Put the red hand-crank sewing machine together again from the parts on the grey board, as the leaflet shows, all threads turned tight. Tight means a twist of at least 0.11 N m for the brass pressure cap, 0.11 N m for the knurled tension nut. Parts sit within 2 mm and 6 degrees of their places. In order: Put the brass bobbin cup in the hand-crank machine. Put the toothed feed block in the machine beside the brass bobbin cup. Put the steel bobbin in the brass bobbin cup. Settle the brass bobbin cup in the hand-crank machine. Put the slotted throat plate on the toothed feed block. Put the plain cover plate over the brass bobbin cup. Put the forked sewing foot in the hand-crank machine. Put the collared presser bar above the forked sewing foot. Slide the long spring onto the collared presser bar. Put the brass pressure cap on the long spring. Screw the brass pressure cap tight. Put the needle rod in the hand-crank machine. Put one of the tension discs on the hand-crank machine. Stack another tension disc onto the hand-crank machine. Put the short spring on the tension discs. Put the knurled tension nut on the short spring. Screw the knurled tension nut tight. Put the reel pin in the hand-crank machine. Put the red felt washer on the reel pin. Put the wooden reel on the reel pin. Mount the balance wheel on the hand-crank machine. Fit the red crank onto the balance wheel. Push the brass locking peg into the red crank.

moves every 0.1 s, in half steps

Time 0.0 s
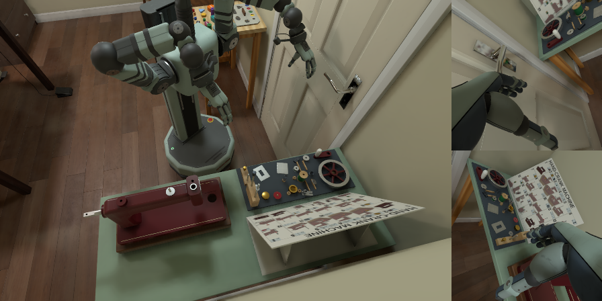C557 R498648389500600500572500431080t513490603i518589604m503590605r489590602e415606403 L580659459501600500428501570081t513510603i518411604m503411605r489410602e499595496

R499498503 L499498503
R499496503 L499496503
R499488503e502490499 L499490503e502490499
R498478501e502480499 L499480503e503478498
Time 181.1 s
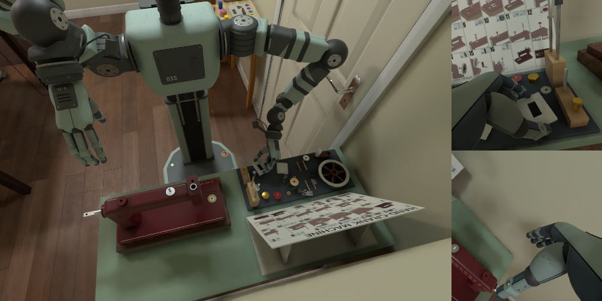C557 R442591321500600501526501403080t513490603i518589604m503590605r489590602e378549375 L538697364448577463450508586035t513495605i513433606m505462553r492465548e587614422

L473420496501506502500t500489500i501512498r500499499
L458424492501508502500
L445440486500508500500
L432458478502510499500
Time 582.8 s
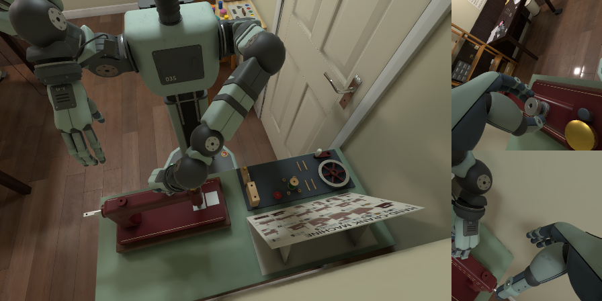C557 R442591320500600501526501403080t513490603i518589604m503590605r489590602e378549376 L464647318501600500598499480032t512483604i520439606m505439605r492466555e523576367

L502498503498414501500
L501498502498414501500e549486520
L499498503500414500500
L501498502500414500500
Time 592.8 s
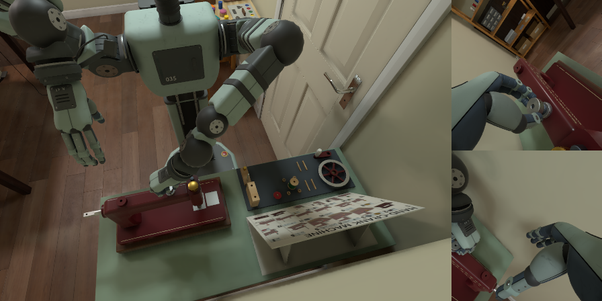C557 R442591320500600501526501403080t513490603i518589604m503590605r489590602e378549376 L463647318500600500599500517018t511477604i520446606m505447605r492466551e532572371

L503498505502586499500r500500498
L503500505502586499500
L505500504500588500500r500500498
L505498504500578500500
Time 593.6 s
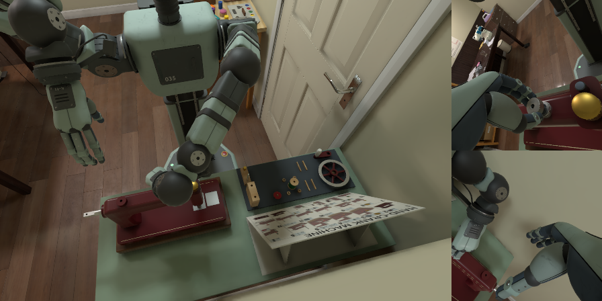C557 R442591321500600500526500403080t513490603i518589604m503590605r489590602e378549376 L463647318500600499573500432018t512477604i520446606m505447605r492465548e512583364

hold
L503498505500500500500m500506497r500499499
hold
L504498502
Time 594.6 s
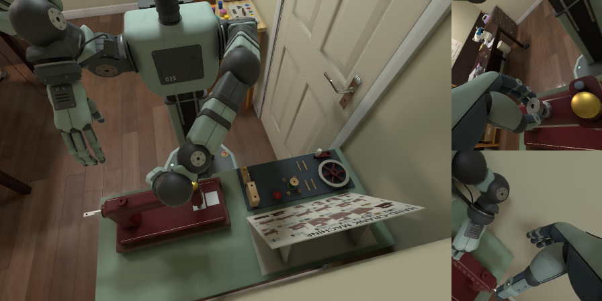C557 R442591320500600500526501403080t513490603i518589604m503590605r489590602e378549375 L463647318500600499573500431021t511478604i520444606m505446605r492464547e511583364

Lt500501500i500499500m500499500
Lt500501500m500499500
Lt500505500i500496500m500496500
Lt501504500i500494499m500493499r500501504
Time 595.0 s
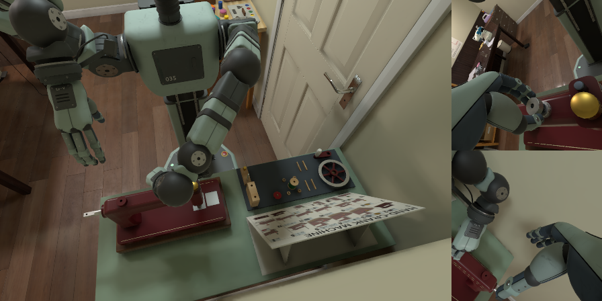C557 R442591320500600501526501403080t513490603i518589604m503590605r489590602e378549375 L463647318500600499573500432026t511481604i520441606m505443605r492464547e511583364

Li500495499m500493499
Li500498500m500496500r500501504
Lm500500501r500501504
L505500504502498499500i500501500r500501504
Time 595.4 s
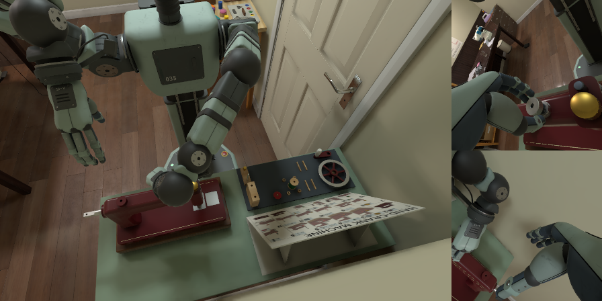C557 R442591320500600501526501403080t513490603i518589604m503590605r489590602e378549375 L464647318500600500574500432032t512482604i520438606m505438605r492466552e511583364

L508500504501488497500m500501500r500501504
L507498503499468498500
L503496505500446500500
L503498505500428500500
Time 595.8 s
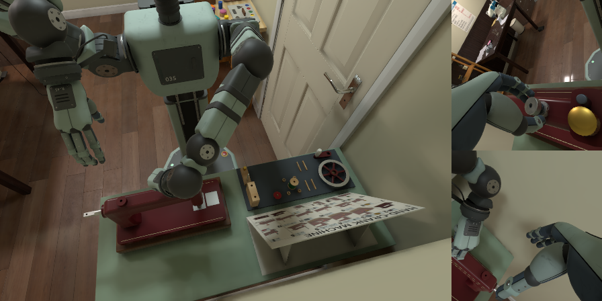C557 R442591320500600501526501403080t513490603i518589604m503590605r489590602e378549375 L464647318501600500591499458031t512483604i520439605m505439605r492466555e518579366

L502498503497418499500
L502496503497412499500
L501496504498414501500
L499498503498414501500e538484518
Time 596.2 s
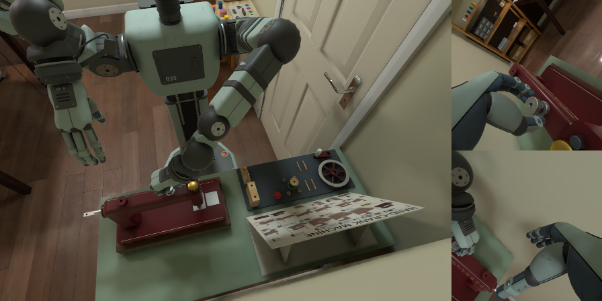C557 R442591321500600500526501403080t513490603i518589604m503590605r489590602e378549375 L464647319501600500597499523031t512483604i520439605m505439605r492466555e531571371

L500498500499414498500
L503498501499414498500
L501500502498414501500
L499498503498414501500
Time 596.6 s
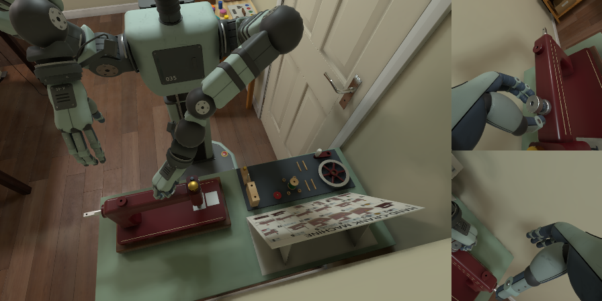C557 R442591321500600501526501403080t513490603i518589604m503590605r489590602e378549375 L465647318501600501562499578031t512483604i520439605m505439605r492466555e531567374

L499498503499414498500e440482499
L500500500499414498500
L500498500497420499500
L499498503497432499500
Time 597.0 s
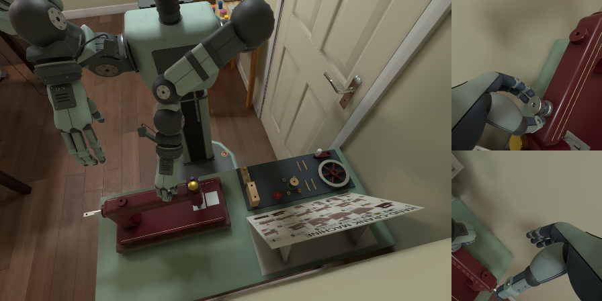C557 R442591320500600501526501403080t513490603i518589604m503590605r489590602e378549375 L464647318501600500505500600031t512483604i520439605m505439605r492466555e516563374

L502500503500454500500
L502498503500478500500
hold
hold
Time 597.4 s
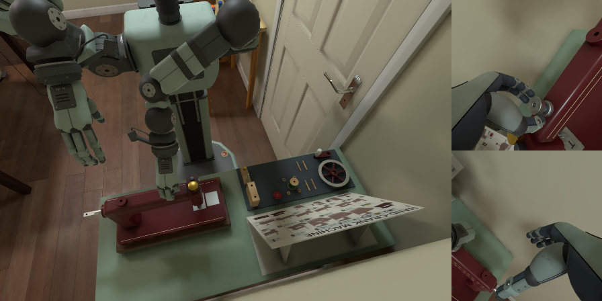C557 R442591320500600501526501403080t513490603i518589604m503590605r489590602e378549375 L465647318501600500490500599031t512483604i520439605m505439605r492466555e509563374

L501500502
L498500501t500498500i500503500m500503500
L497500502t500496500i500505500m500505500
L497500502499500503500i500505500m500505500
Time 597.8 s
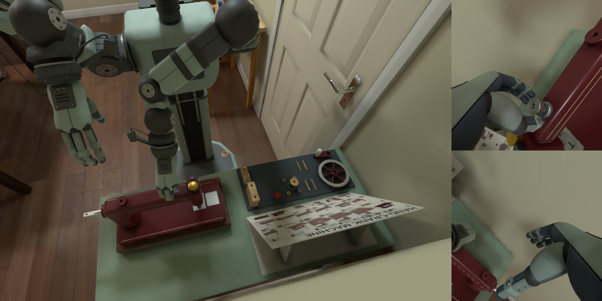C557 R442591320500600501526501403080t513490603i518589604m503590605r489590602e378549375 L464647318501600500490500599026t512480604i520442605m505442605r492466555e508564374

Lt500496500i500505500m500505500
Lt500497500i500505500m500505500
Lt500501500i500505500m500505500
L501500502500510500500i500501500m500505500
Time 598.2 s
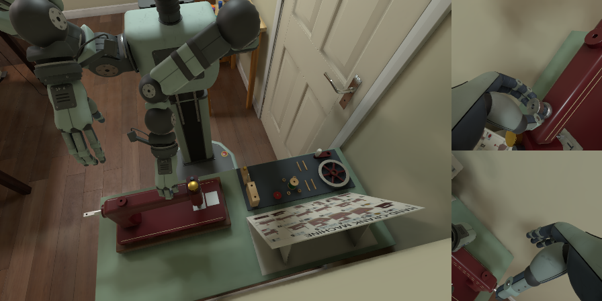C557 R442591321500600500526501403080t513490603i518589604m503590605r489590602e378549375 L464647318500600500491500600021t512480604i520446606m505447606r492466555e509564374

L499500503500532500500t500498499i499502499m500501499
L501500504500554500500t501490499i499504499m500502499r500500499
L502498506500572500500t501488497i499505498m500503498r500500497
L502498506500582500500t501489498e584518497
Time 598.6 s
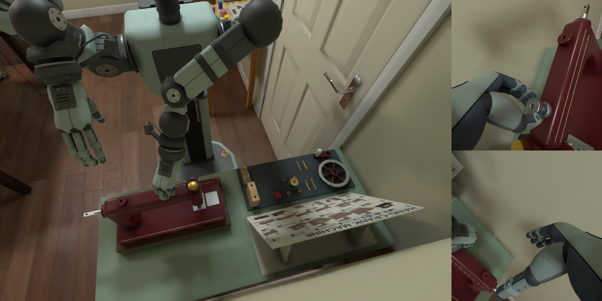C557 R442591320500600501526501403080t513490603i518589604m503590605r489590602e378549375 L464647318501600500535500594019t513477604i520445606m505447605r492466554e520563374

L501498504501586502500i499507498m500505498
L501498502501586502500t501490498i499509498m500507498r500500498
L501498504500588500500t501488497m500507497r500500498
L501498504498588501500t501487496r500500498
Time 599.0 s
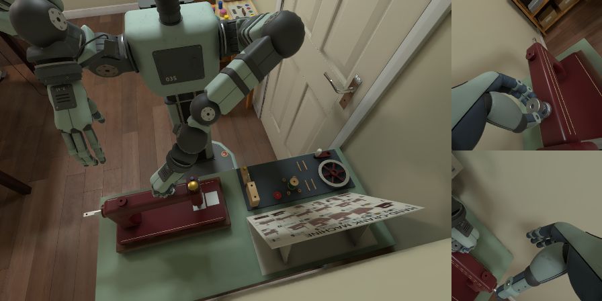C557 R442591320500600501526501403080t513490603i518589604m503590605r489590602e378549375 L463648318501600500585499552018t512477604i520446606m506447605r492466551e532569373

L502498503500588500500i499509497m499507497r500500498
L502498503500588500500r500500498
L502498503500588500500r500500498
L502498503501588502500
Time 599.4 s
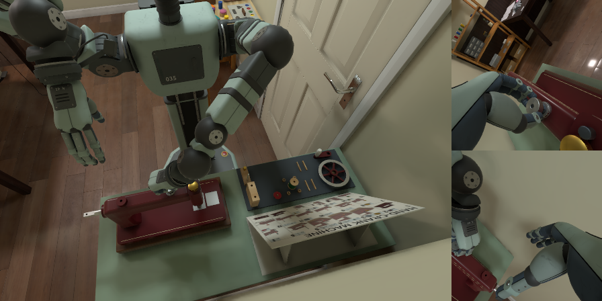C557 R442591321500600500526500403080t513490603i518589604m503590605r489590602e378549376 L463648318501600500599499487017t512477604i521446605m505447605r492466549e527574369

L502498503501588502500
L504498502500578500500r500499499
L505498504500564500500
L505498504500544500500
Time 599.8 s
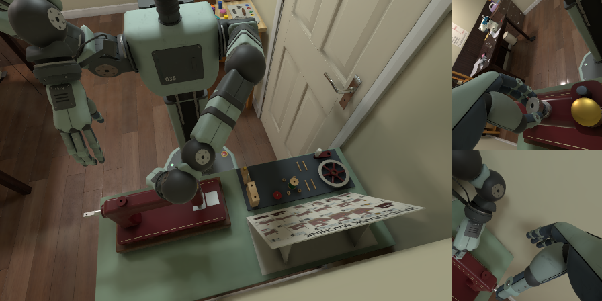C557 R441591320500600500526500403080t513490603i518589604m503590605r489590602e378549376 L463647318500600500577500437017t512476604i521445605m505448605r492465548e514582364

L505498504500520500500
Li498510497r500499499
hold
hold
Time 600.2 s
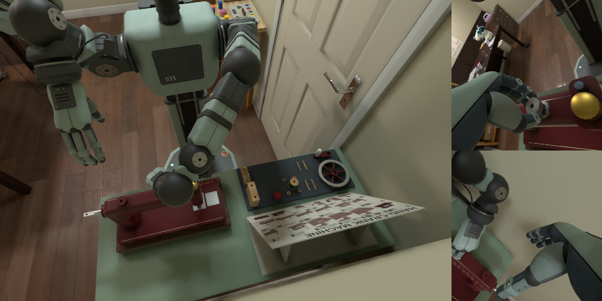C557 R442591321500600500526500403080t513490603i518589604m503590605r489590602e378549375 L463647318500600500574500432017t512476604i521446605m505447605r492464547e512584364

L502498503500500500500
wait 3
Lt501492498i499507498m500504498
Lt500498500i500502500m500501500
Lt500501500i500499500m500499500
hold
Lt500501500i500499500m500499500
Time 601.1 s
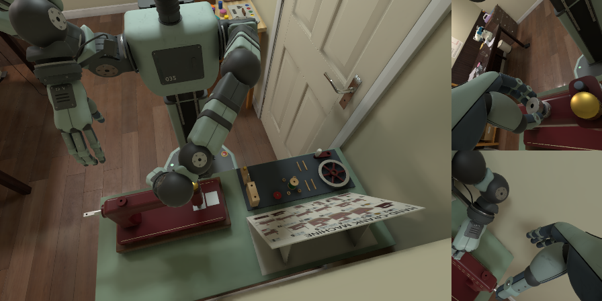C557 R442591320500600501526501403080t513490603i518589604m503590605r489590602e378549375 L463647318500600500574500432021t512478604i521443606m504445605r492464547e511584364

Lt500501500i500499500
Lt500504500i500496500m500497500
Lt500505500i499494499m500493499r500501503
Lt501503500i499496499m501492499r500501504
Lt501502500m501496500r500501504
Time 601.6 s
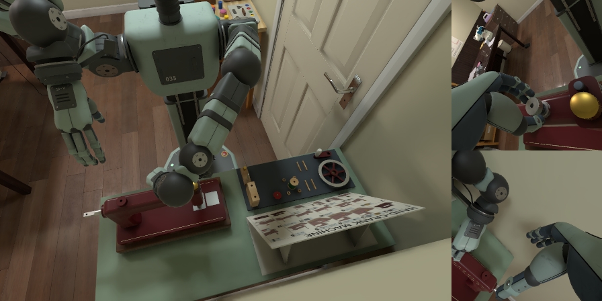C557 R442591320500600501526501403080t513490603i518589604m503590605r489590602e378549375 L463647318500600500574500432031t512482604i520438605m505438605r492465550e511584364

Lr500501505
L503498505499500498500r500501504
L505498504501492497500r500501504
L505498504501472497500
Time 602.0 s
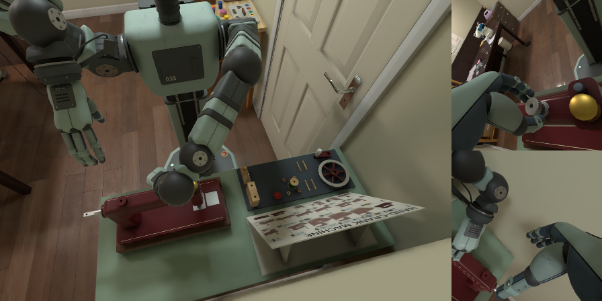C557 R442591320500600501526501403080t513490603i518589604m503590605r489590602e378549375 L464647318501600500577499437031t512482604i520438605m505439605r492467555e512583364

L503498505500450500500
L502496503498432501500
L502496503497418499500
L502498503497414499500
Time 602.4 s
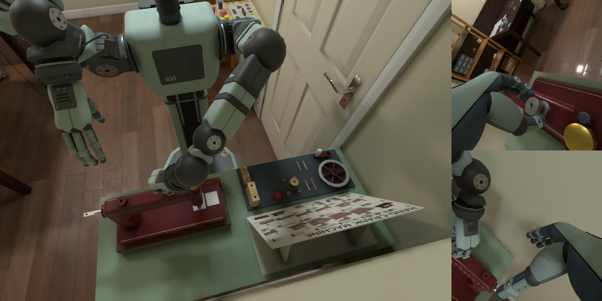C557 R442591321500600501526501403080t513490603i518589604m503590605r489590602e378549376 L464647318502600500599498486031t513482604i520438605m505439605r492467555e523575368

L501498504498414501500
L499498503498414501500e540480521
L501498502500414500500
L501498502500414500500
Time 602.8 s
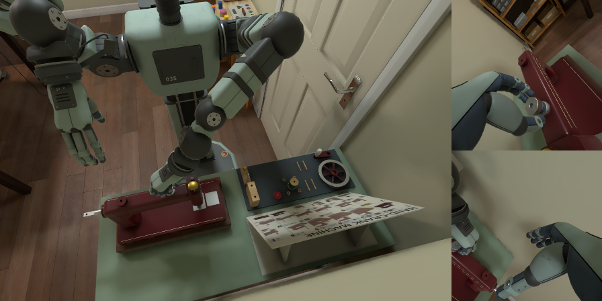C557 R442591321500600501526501403080t513490603i518589604m503590605r489590602e378549376 L464647318501600501587499550031t513482604i520438605m505439605r492467555e532569373

L501498502497412499500
L499498503497414499500
L499498503497414499500e447482499
L501498502499414498500
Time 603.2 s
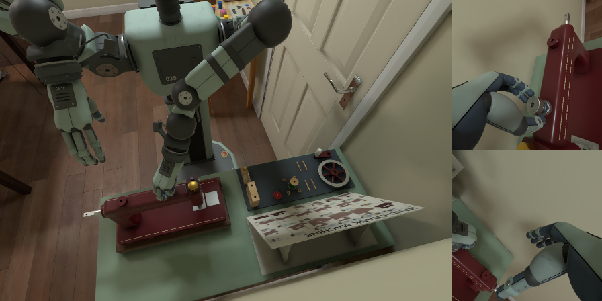C557 R442591321500600500526500403080t513490603i518589604m503590605r489590602e378549375 L464647319501600500537500593031t513482604i520438605m505439605r492467555e525564375

L500500500500418500500
L500500500498430501500
L501498502498450501500
L502498503500474500500
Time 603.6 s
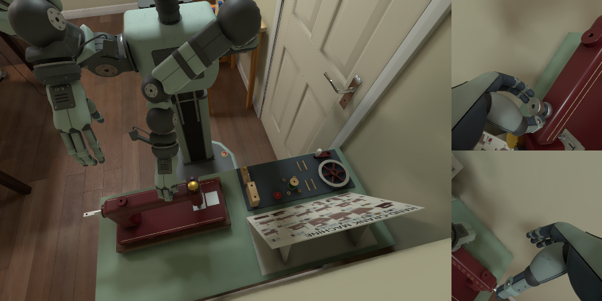C557 R442591320500600501526501403080t513490603i518589604m503590605r489590602e378549375 L464647318501600500492500600031t513482604i520438605m505439605r492467555e510563375

hold
hold
hold
L499500503t500499500i500501500m500502500
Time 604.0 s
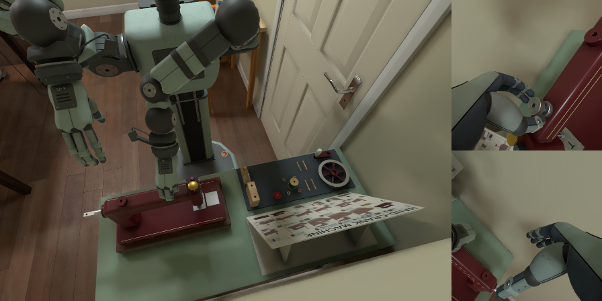C557 R442591320500600501526501403080t513490603i518589604m503590605r489590602e378549375 L464647318501600500491500600031t513482604i520438605m505439605r492467555e508563375

L498500501498500501500t500496500i500504500m500505500
hold
Li500504500m500505500
Lt500497500i500504500m500505500
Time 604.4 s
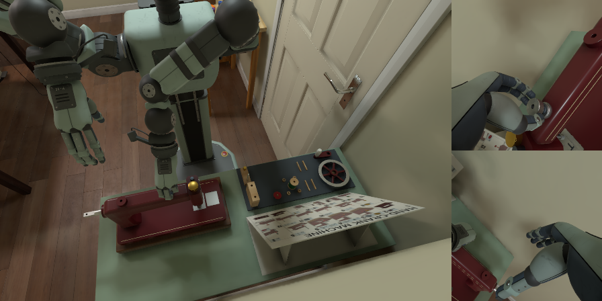C557 R442591321500600500526501403080t513490603i518589604m503590605r489590602e378549375 L464647318501600499491501600023t513479604i520443605m505444605r492467555e508563375

L502498503500504500500t500502500m500505500
L499498503500522500500i500504500m500505500
L499498503500544500500i500504500m500500499
L501500504500566500500i500504500
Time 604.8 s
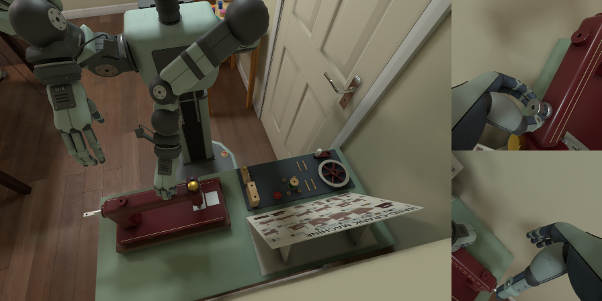C557 R442591320500600501526501403080t513490603i518589604m503590605r489590602e378549375 L463647318501600499515500599022t513481604i520446605m505447605r492467555e513562375

L502500506501580502500t500497500i499500500m500503499
L502498506501584502500t501491499i499503499m500506499r500499498
L502498506500586500500t501486497i499506498m499509498r500500497e563528494
L501500504500588500500t501487497
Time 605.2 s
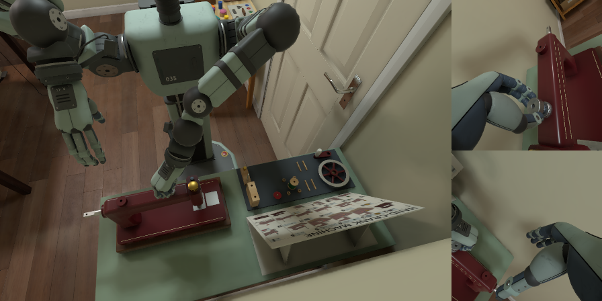C557 R442591320500600501526501403080t513490603i518589604m503590605r489590602e378549375 L464647318501600499571500570018t513477604i520445605m505448606r492466553e529565374

L501500504500588500500t501487497i499508498m500510497r500500498
L502498506502588499500m500509497r500500498
L502500506502586499500r500500498
L502500506501588502500r500500498
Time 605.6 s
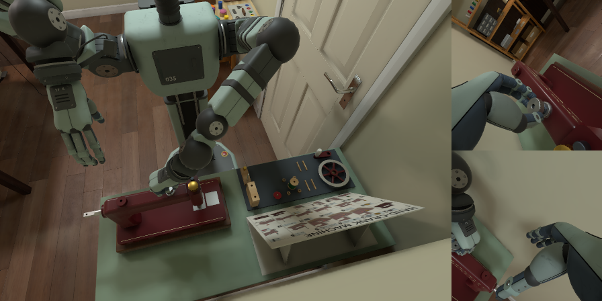C557 R442591320500600501526501403080t513490603i518589604m503590605r489590602e378549376 L463647318501600499599499510018t513477604i520446605m505448606r492466551e530571371

L503500505501586502500
L503500505502586499500m500509496r500500498
L505500504501582497500
L505500504500570500500
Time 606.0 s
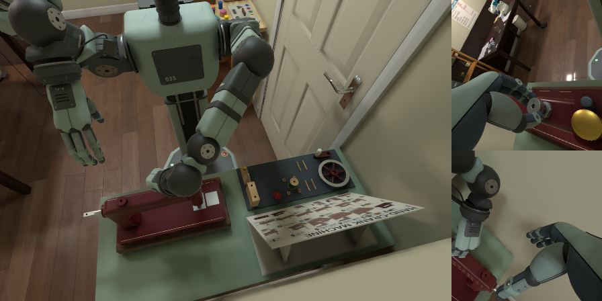C557 R441591320500600500526500403080t513490603i518589604m503590605r489590602e378549376 L463647318501600499586499449018t513477604i520445606m505448606r492466549e518578366

L505500504500554500500r500499498
L505500504500530500500
hold
hold
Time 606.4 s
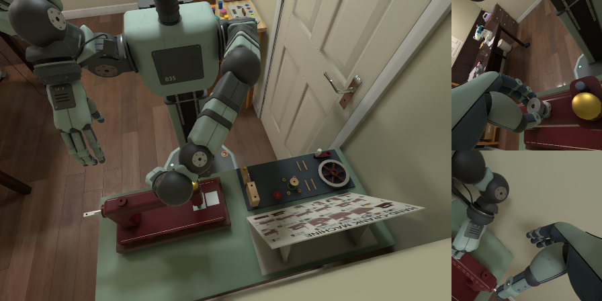C557 R442591321500600500526500403080t513490603i518589604m503590605r489590602e379549375 L463647318500600499574499433018t513477604i520445606m505448606r492465547e512583364

Lr499499500
L502498503500500500500
hold
hold
hold
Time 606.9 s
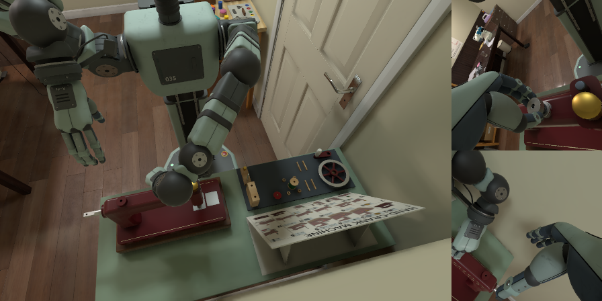C557 R442591320500600501526501403080t513490603i518589604m503590605r489590602e378549375 L463647318500600499573500432018t513477604i520446606m505448606r491464547e511583364

L502498503500500500500
hold
hold
hold
L502498503500500500500
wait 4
Lt500493499i499504499m500505498
Lt500499500i500501500m500501500
Lt500501500i500499500m500499500
Lm500499500
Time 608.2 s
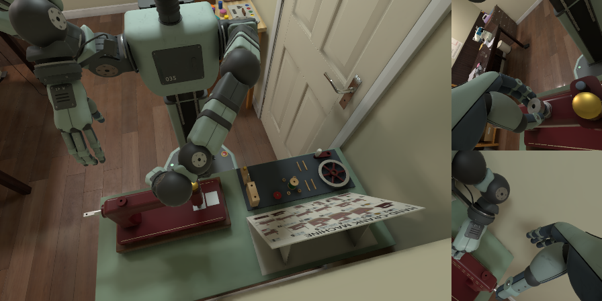C557 R442591321500600500526500403080t513490603i518589604m503590605r489590602e378549375 L463647318500600499573500432021t513479605i520444606m505447606r491464547e511584364

Lt500501500i500499500m500499500
Li500499500m500499500
Lt500504500i500495500m500495500
Lt500505500i500494500m500490499r500501504
Lt500504500i500496500m500492499
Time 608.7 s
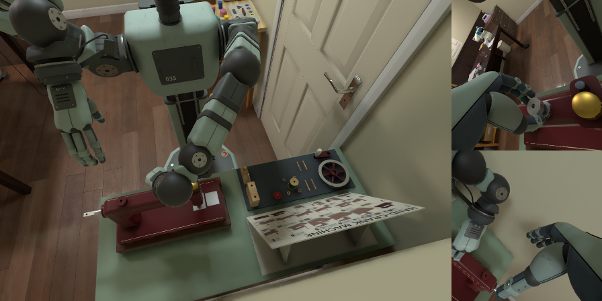C557 R442591320500600501526501403080t513490603i518589604m503590605r489590602e378549375 L463647318500600499573500432030t513483605i520439606m505440606r491465549e511584364

Lt500501500m500496499r500501505
Lr501501504
Lm500501500r501501504
L503500505
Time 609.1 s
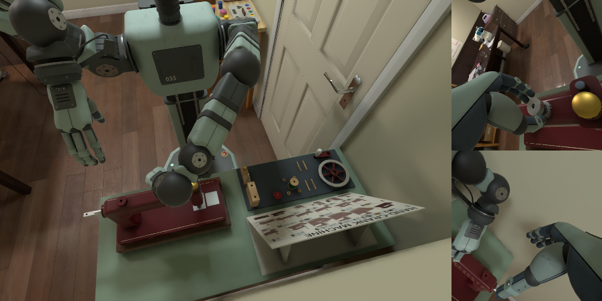C557 R442591320500600501526501403080t513490603i518589604m503590605r489590602e378549375 L463647318500600500573500432032t513483605i520438606m505438605r492466554e511584364

L508500504501496497500
L509500503501486497500
L505500504500468500500
L503498505500446500500
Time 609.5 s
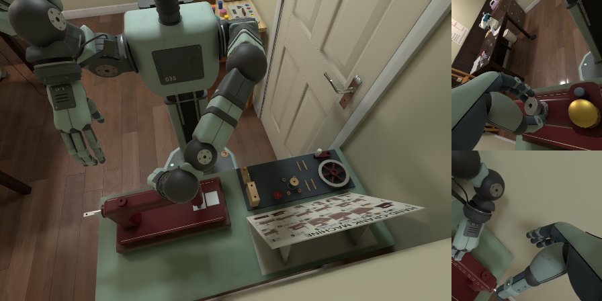C557 R442591320500600501526501403080t513490603i518589604m503590605r489590602e378549375 L464648318501600500584499446032t513483605i520438606m505439605r492467555e514581365

L502496503500428500500
L501498504498418501500
L501498504497414499500
L502498503499414498500
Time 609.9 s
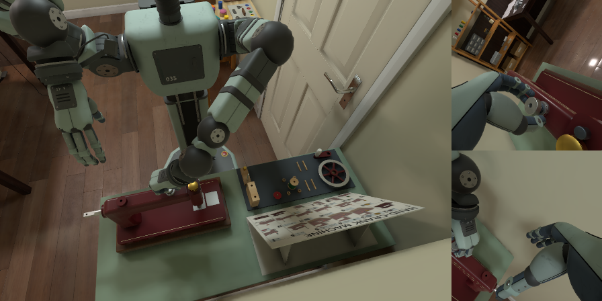C557 R442591321500600501526501403080t513490603i518589604m503590605r489590602e378549376 L464648318501600500600499506032t513483605i520438606m505439605r492467555e527572370

L501498502500414500500e535478520
L501498502498414501500
L501498502497414499500
L499498503497414499500
